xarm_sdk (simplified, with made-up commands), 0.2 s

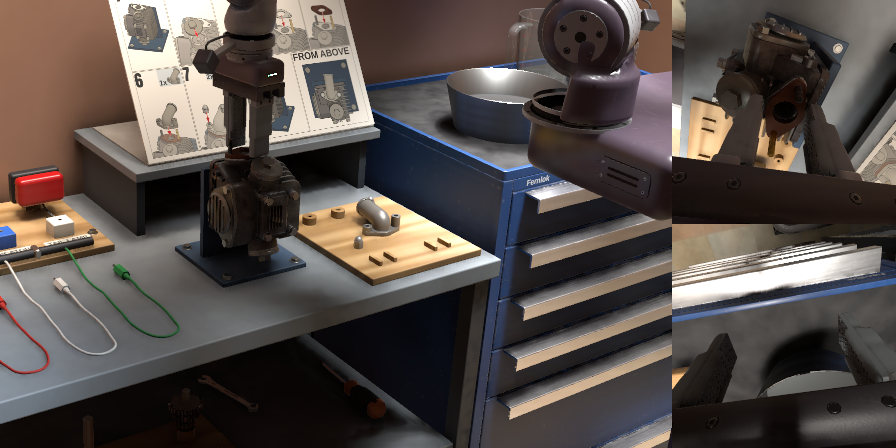R 314 -155 222, 0 0 -100, 0 100 0, 94. L 438 416 186, -1 -1 -100, 99 14 -1, 39. Base. Camera -792 1210 703, 72 -56 -40, -59 -80 6
right.set_servo_cartesian([313.9, -154.8, 222.3, -180.0, -0.1, 180.0])
right.set_gripper_position(850)
left.set_servo_cartesian([438.4, 416.2, 185.9, -179.3, 0.2, 97.8])
left.set_gripper_position(356)
base.move(0.0, 0.0, 0.0)

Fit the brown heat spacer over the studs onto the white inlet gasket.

right.set_servo_cartesian([314.0, -154.6, 222.3, -180.0, -0.1, 180.0])
left.set_servo_cartesian([438.9, 416.5, 199.6, -179.4, 0.3, 97.8])
left.set_gripper_position(355)
base.move(0.1, 0.0, 0.0)
